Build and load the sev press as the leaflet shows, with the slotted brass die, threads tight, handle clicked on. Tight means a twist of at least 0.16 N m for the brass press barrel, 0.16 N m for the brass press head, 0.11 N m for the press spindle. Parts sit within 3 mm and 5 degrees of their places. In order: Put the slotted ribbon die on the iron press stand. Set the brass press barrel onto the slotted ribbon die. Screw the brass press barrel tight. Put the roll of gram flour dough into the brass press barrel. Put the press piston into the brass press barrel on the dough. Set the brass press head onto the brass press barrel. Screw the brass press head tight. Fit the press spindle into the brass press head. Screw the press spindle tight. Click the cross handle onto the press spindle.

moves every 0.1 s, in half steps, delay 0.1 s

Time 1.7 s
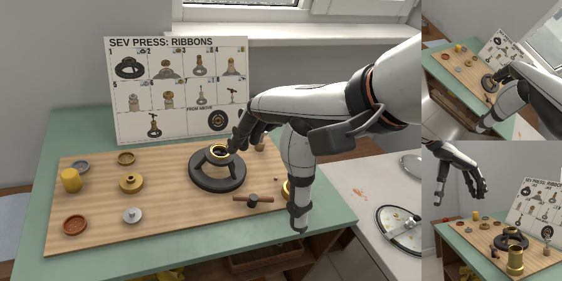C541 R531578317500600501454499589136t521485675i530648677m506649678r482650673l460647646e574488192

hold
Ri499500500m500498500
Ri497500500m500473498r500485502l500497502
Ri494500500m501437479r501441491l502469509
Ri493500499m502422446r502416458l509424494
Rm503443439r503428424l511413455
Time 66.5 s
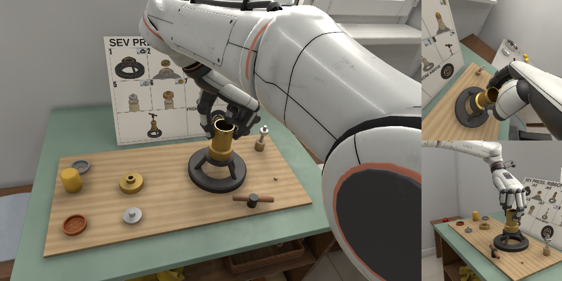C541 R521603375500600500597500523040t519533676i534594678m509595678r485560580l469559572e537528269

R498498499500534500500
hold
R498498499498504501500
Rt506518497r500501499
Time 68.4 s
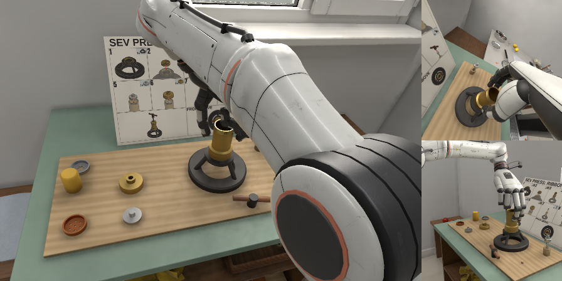C541 R520603375501600499600499508059t521526677i534606678m509607678r486557590l469556581e534542276

R501496496501460502500r500500503l501500502
R501496498502460501500l500500501
R501496498502452501500
R501496498502440501500
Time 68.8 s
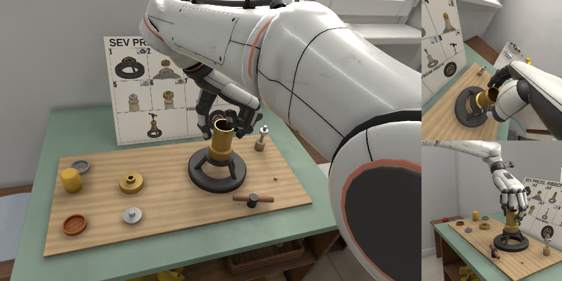C541 R520603375500600499593500537059t521526677i534606678m509606678r486557594l470556584e537526268

R501496498501430502500
R501496498501422502500
R503496497502418501500
R503496497502422501500
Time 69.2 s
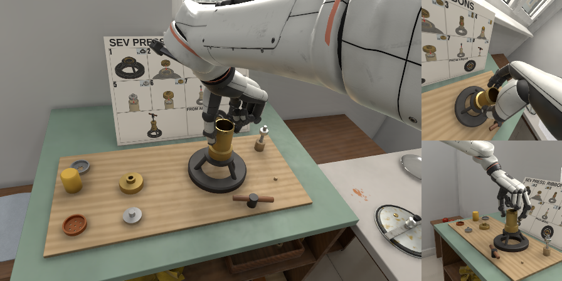C541 R520603375501600499566501575059t521526677i534606678m509606678r486557594l470555584e545511258

R501496498501428504500
R501496498501432504500
R504496499501442504500
R504496499501452504500
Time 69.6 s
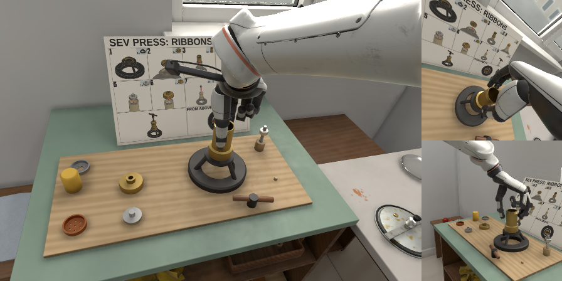C541 R520603375501600499516501599059t521526677i534606678m509606678r486557594l470555584e553504251

R504496499501458504500
R504498499501460504500
R502498499501460504500
R502498499501460502500
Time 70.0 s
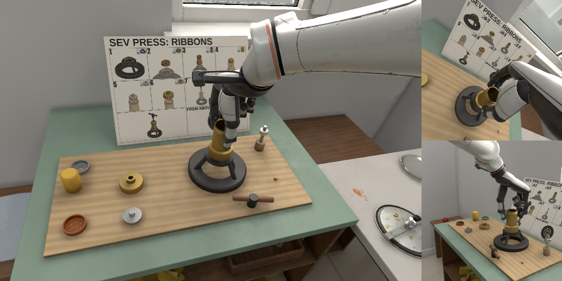C541 R520603375501600500482501598058t521526677i534606678m509606678r486557594l470555584e557502251

R504498499501460502500
R502498499499460504500
R502498499499460504500
R500498500499456502500
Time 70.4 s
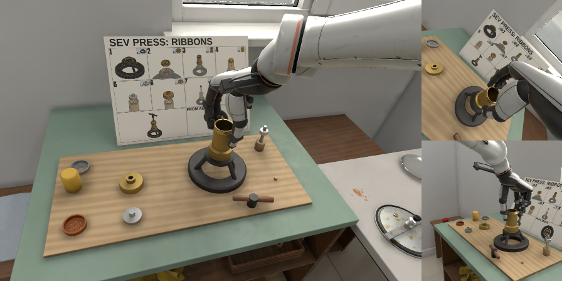C541 R520603375501600500450500587058t521526677i534606678m509606678r486557594l470555584e560504253

R500498500499450502500
R499498498499444504500
R502498499499440504500
R502498499499432502500
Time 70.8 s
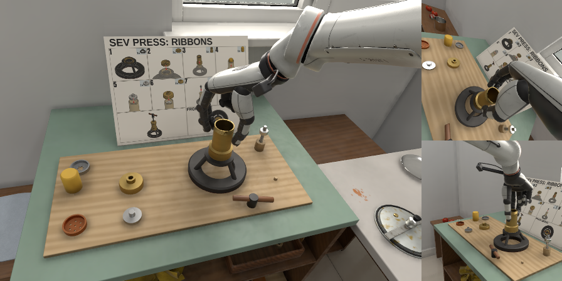C541 R520603375501600500421500561058t521526677i534606678m509606678r486557594l470555584e563508260

R502498499499424502500
R501500498499428502500
R503500497497440503500
R501500498496448501500
